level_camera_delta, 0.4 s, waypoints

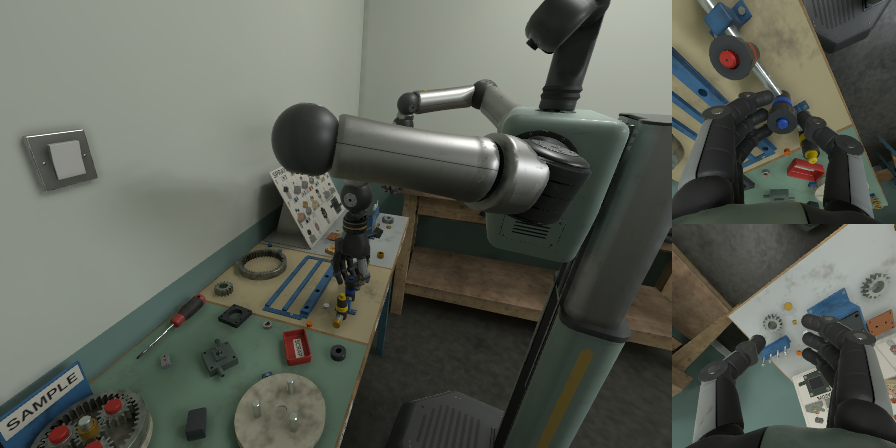R 246 379 1180, 1 100 1, -74 1 -67, 43, tips 0 -31 145, 23 28 146, 0 29 147, -23 29 146. L 55 479 693, 0 100 -1, 55 -1 -84, 32, tips 0 24 145, 23 -20 147, 0 -26 147, -23 -20 147. Base. Camera 553, 1 42 91, 100 -3 0

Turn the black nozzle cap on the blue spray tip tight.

R500501500500499501499t500500500i500501500m500500500r500500500 L500501500501572500482t500494498i500502499m500506499r500503499 B500501500
